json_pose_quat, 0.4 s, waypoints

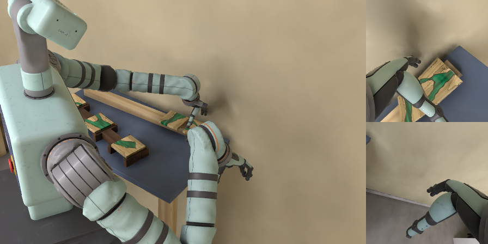R 424 -198 254, 0 0 -100, 100 0 0, 81, tips 13 -10 103, 18 89 104, 3 90 105. L 582 283 77, -15 -10 -98, -80 -57 18, 81, tips 13 31 89, 18 -110 89, 3 -110 91. Base. Camera -109 -921 1081, 38 72 -59, 90 -44 4
{"right": {"position": [0.424, -0.198, 0.254], "rotation": [0.001, -0.707, -0.707, 0.001], "gripper": 0.081, "thumb": [0.013, -0.010, 0.103], "index": [0.018, 0.089, 0.104], "middle": [0.003, 0.090, 0.105]}, "left": {"position": [0.582, 0.283, 0.077], "rotation": [0.080, 0.884, -0.458, -0.040], "gripper": 0.081, "thumb": [0.013, 0.031, 0.089], "index": [0.018, -0.110, 0.089], "middle": [0.003, -0.110, 0.091]}, "base": [0.000, 0.000, 0.000]}

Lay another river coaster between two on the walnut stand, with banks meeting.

{"right": {"position": [0.423, -0.198, 0.254], "rotation": [0.001, -0.707, -0.707, 0.002]}, "left": {"position": [0.583, 0.279, 0.035], "rotation": [0.076, 0.887, -0.454, -0.038], "index": [0.018, -0.111, 0.090]}}
